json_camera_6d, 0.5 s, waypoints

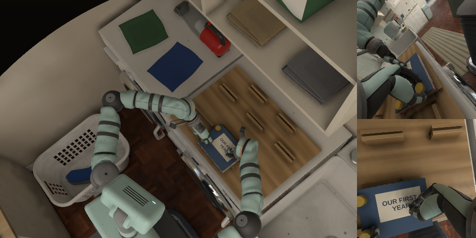R 209 141 1614, -65 0 76, 68 46 58, 0, tips 12 32 103, 18 39 105, 4 40 104. L 106 85 1655, 13 35 93, -73 -60 33, 25, tips 13 -21 104, 20 -58 105, 5 -58 105. Base. Camera 2485, -13 -36 -92
{"right": {"position": [0.209, 0.141, 1.614], "rotation": [0.351, -0.889, 0.296, 0.676, 0.459, 0.576], "gripper": 0.000, "thumb": [0.012, 0.032, 0.103], "index": [0.018, 0.039, 0.105], "middle": [0.004, 0.040, 0.104]}, "left": {"position": [0.106, 0.085, 1.655], "rotation": [-0.669, 0.721, -0.180, -0.731, -0.596, 0.332], "gripper": 0.025, "thumb": [0.013, -0.021, 0.104], "index": [0.020, -0.058, 0.105], "middle": [0.005, -0.058, 0.105]}, "base": [0.000, 0.000, 0.000]}

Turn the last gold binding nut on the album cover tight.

{"right": {"position": [0.210, 0.144, 1.622], "rotation": [0.361, -0.884, 0.297, 0.671, 0.467, 0.577], "gripper": 0.000, "thumb": [0.012, 0.034, 0.103], "index": [0.018, 0.041, 0.105], "middle": [0.004, 0.040, 0.105]}, "left": {"position": [0.107, 0.084, 1.654], "rotation": [0.295, 0.876, -0.382, -0.947, 0.321, 0.007], "gripper": 0.029, "thumb": [0.013, -0.018, 0.104], "index": [0.020, -0.060, 0.105], "middle": [0.005, -0.059, 0.105]}, "base": [-0.001, 0.000, 0.000]}
